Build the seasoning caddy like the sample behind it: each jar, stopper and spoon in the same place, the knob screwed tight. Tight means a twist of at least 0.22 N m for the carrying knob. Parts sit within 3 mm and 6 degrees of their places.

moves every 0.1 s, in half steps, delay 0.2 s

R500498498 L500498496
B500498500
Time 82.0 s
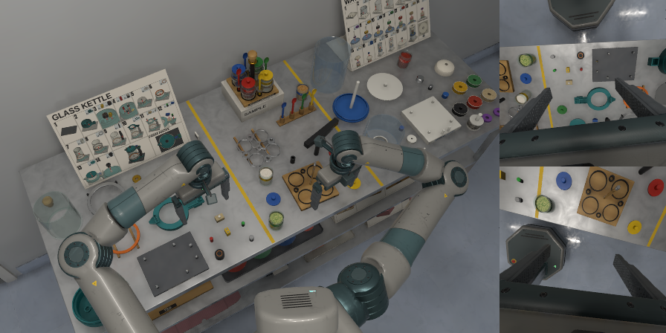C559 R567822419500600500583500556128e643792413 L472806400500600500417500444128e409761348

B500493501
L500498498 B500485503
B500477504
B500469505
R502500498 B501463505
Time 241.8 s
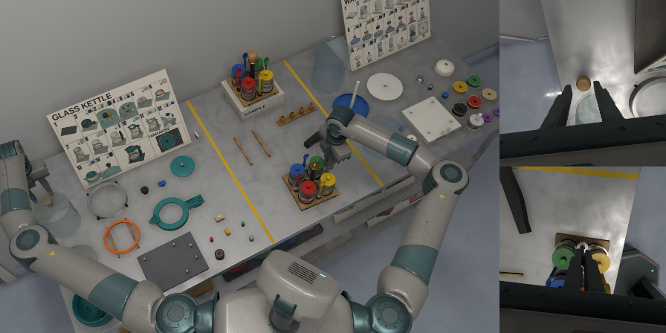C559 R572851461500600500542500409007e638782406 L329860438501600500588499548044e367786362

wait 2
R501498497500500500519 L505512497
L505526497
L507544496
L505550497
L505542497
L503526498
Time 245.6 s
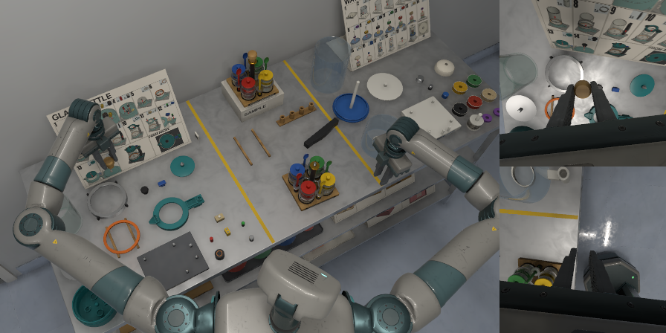C559 R612840442500600501542501409026e669778378 L399829453500600501568500574032e373776373

L645488498499484498500e542488556
L647490497499486498500
R501500497 L645492493500486500500
L645490491500486500500
L645490486502486499500
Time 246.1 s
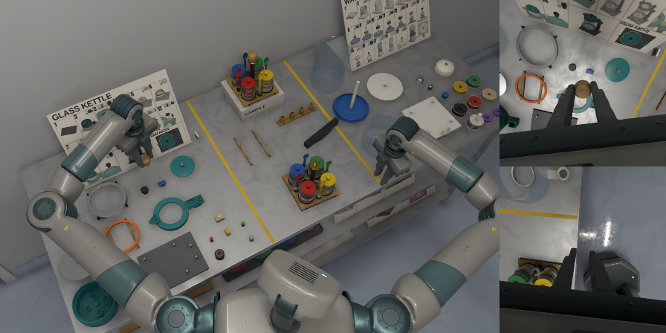C559 R612840442500600501542501409026e669778378 L429827454500600500559500581032e382773384

L645490482501484497500
L644492480499484498500
L644492480499484498500e574484563
L645494486500486500500
L645496491500486500500
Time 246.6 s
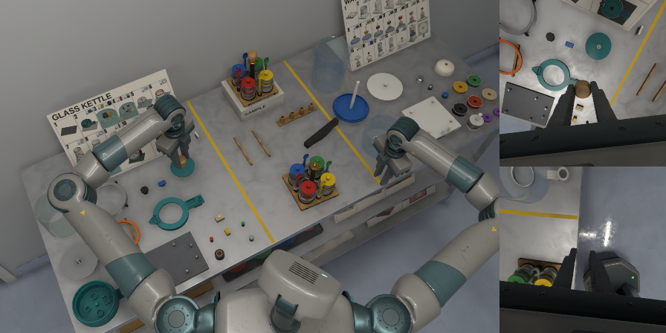C559 R612840442500600501542501409026e669778378 L456826451500600500551500586032e394771396

L644498496500486500500
L644500501499484498500
L645500502501486497500
L644502503501486497500
L644500503502486499500
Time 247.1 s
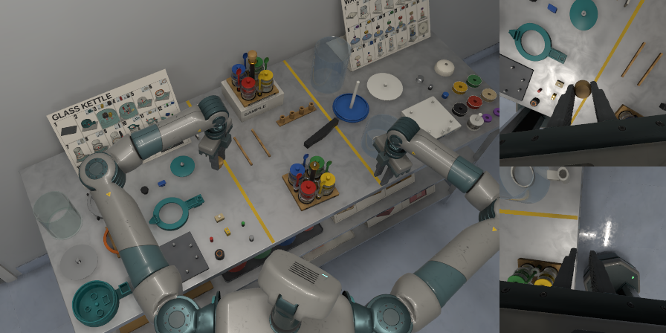C559 R612840442500600501542501409026e669778378 L486825450500600500541500591032e415768409

L643500506502484499500
L645500505502484499500
L644502508502484499500
L644502508502486499500
L642502509502486499500
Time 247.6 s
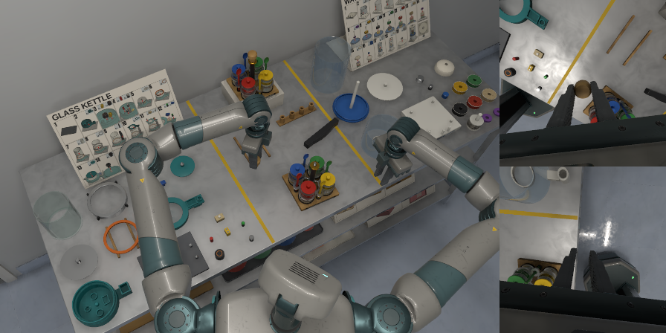C559 R612840442500600501542501409026e669778378 L519826452500600500530500595032e441767418

L640500508502486499500
L637500507502486499500
L637500507502486499500
L628502508502486499500
L591500504
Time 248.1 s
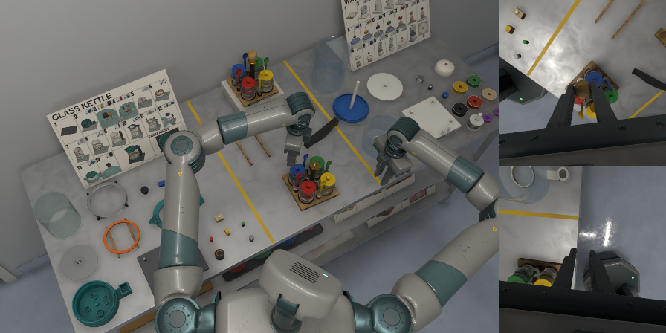C559 R612840442500600501542501409026e669778378 L545826454500600499521501598032e470766421

L548500502
hold
hold
hold
hold
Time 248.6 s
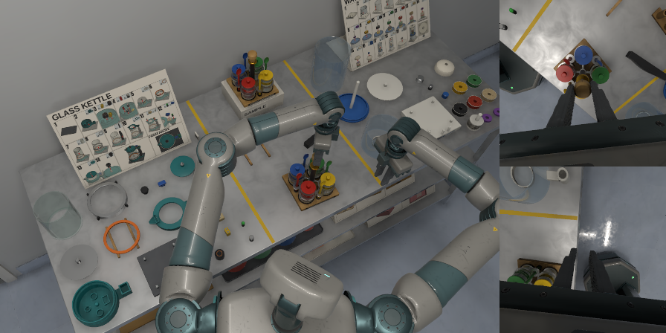C559 R612840442500600501542501409026e669778378 L559827455500600500516500599032e482767419

hold
hold
L495498496
L494498497
hold
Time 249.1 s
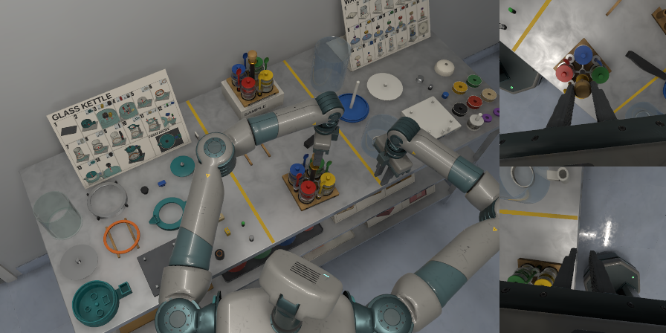C559 R612840442500600501542501409026e669778378 L560827455500600500516500599032e482767419

hold
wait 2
L498502497
L498504497
L498508497
L499508498
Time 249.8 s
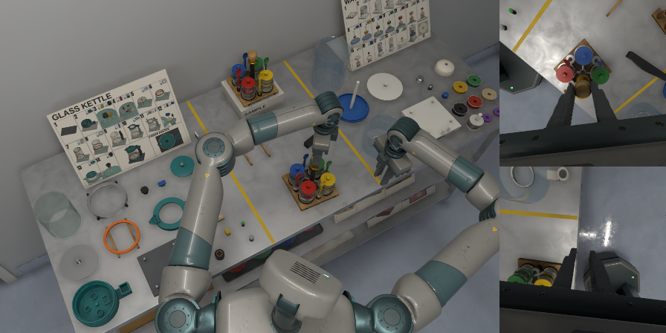C559 R612840442500600501542501409026e669778378 L559827455500600500516500599032e481767419

L499508498
L499508498
L498510497
L498510497
L496510498
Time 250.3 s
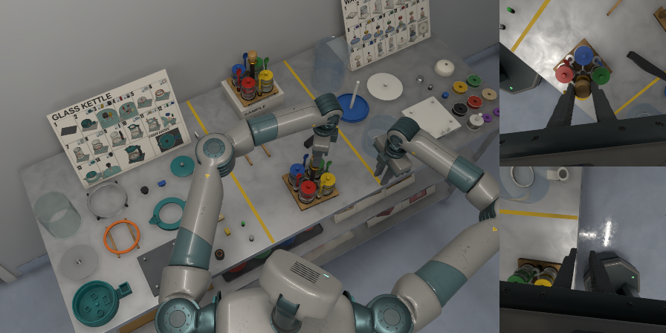C559 R612840442500600501542501409026e669778378 L559830455500600500516500599032e481768420

L496512498
hold
L498504497
hold
hold
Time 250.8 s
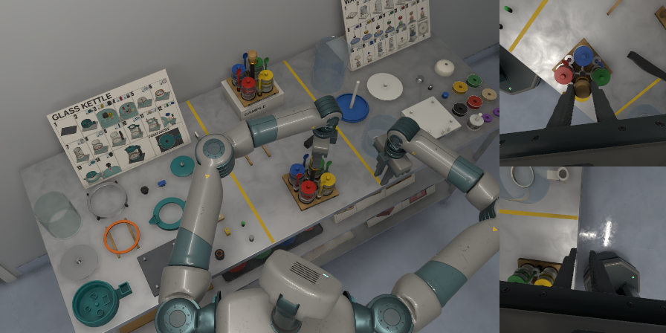C559 R612840442500600501542501409026e669778378 L559831455500600500516500599032e481769420

L498500497500544500506
L498500497500588500500
L498500497500624500500
L498500497500636500500
L498500497500640500500
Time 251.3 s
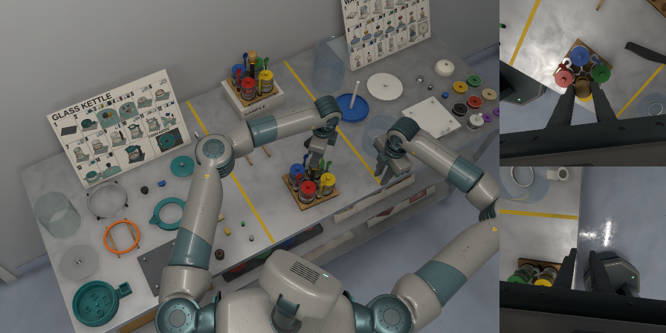C559 R612840442500600501542501409026e669778378 L559831455500600500559500581032e481769420

L498500497500640500500
L498500497500642500500
L498500497500642500500
L498500497500642500500
L501500497500642500500
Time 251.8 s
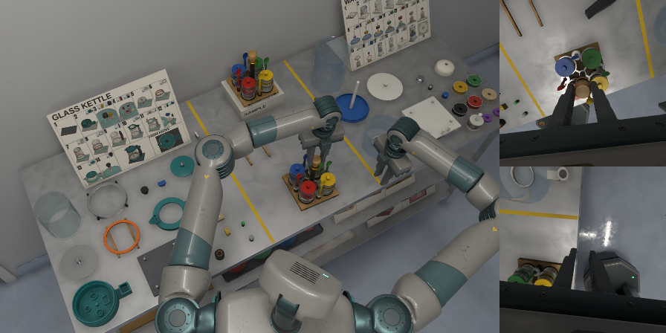C559 R612840442500600501542501409026e669778378 L559831455500600500600500506032e481771420

L501500497500642500500
L501500497500642500500
L501500497500642500500
L501500497500640500500
L501500497500640500500
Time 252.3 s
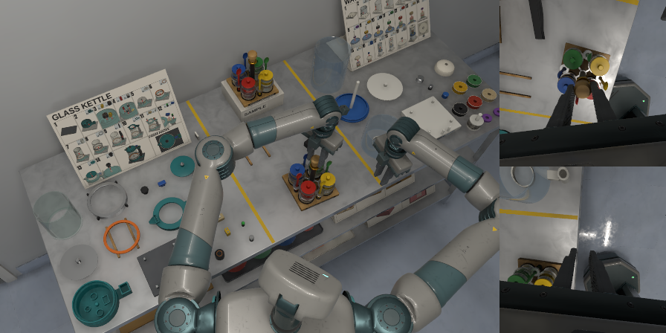C559 R612840442500600501542501409026e669778378 L559831455500600500559500420032e481772420

L500500496500642500500
L501500495499642498500
L501500495499642498500
L501500495498642501500
L501500495498642501500
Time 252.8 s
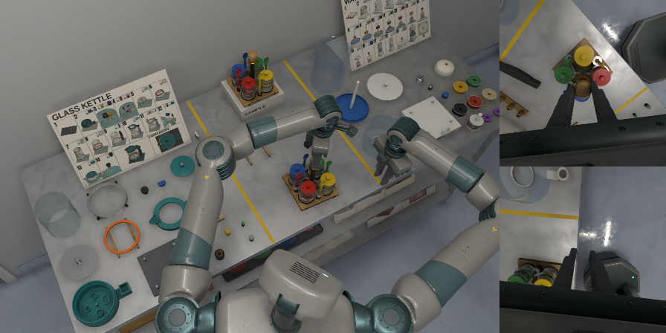C559 R612840442500600501542501409026e669778378 L559831455500600500457500410032e481772420

L501500495498642501500
L501500495497642499500
L501500495497642499500
L500500493498642501500
L500500493500642500500
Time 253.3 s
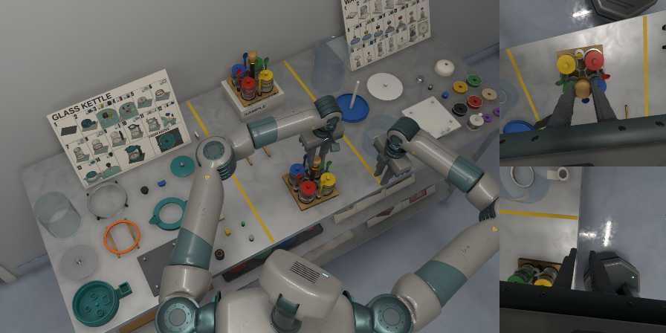C559 R612840442500600501542501409026e669778378 L559831455499600500401499487032e482773420

L499500494500642500500
L499500494500642500500
L499500494500634500500
L499500494500598500500
hold
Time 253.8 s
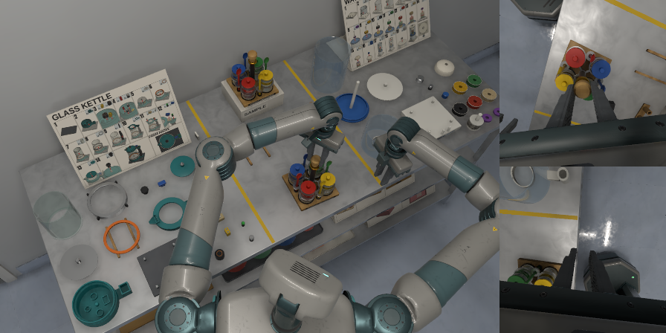C559 R612840442500600501542501409026e669778378 L559832455500600501427499568032e481773420

L499498494498522501500
hold
hold
hold
hold
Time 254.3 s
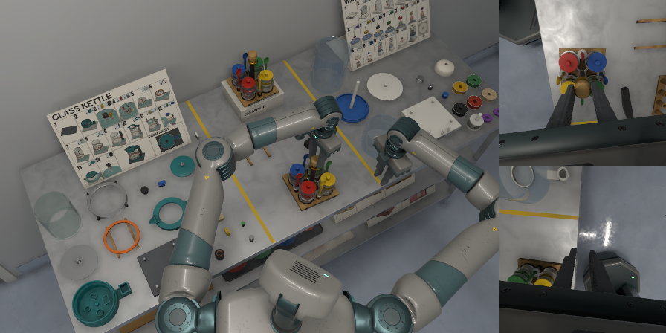C559 R612840442500600501542501409026e669778378 L559832455500600501445499584032e481773420

L498498497500500500500
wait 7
L498498497500456500514
L497498495500410500510
L497498495500372500500
L498498497500360500500
L498498497500356500500
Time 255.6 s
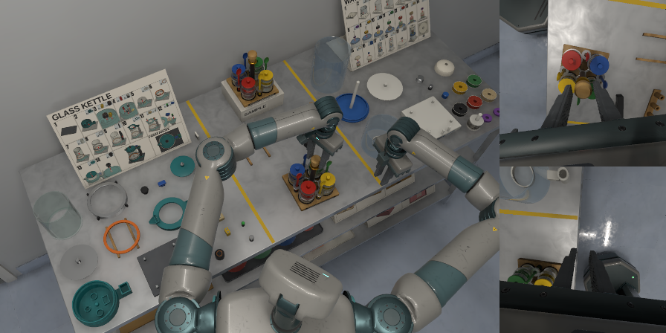C559 R612840442500600501542501409026e669778378 L559832455499600501418499558042e482773420

L499498498500354500500
L498498497500354500500
L499498498502354499500
L498498497502356499500
L496498498502356499500
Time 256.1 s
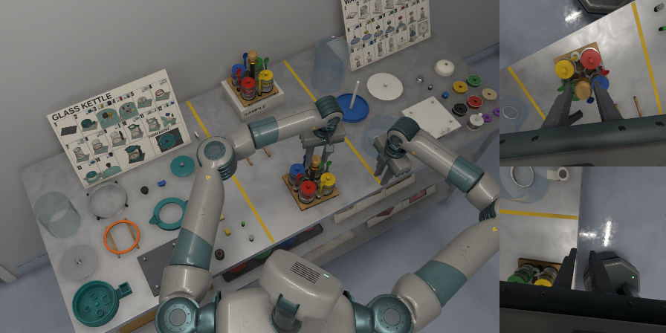C559 R612840442500600501542501409026e669778378 L559832454499600500408499460042e482772420

L496498498499356498500
L498498497499354498500
L499498498500354500500
L499498498500356500500
L499498498500356500500
